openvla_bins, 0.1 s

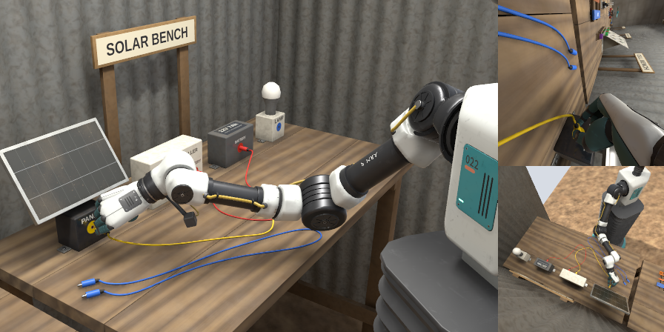R -321 138 1243, -60 42 68, -61 32 -73, 1, tips 15 36 124, 16 59 126, 7 45 63, -10 43 56, -22 42 51. Base. Camera 1539, 2 -91 -40

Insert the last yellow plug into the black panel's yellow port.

127 128 129 128 128 128 1 128 129 128 128 127 127 128 128 128 128 128 128 128 128 128 128 128 128
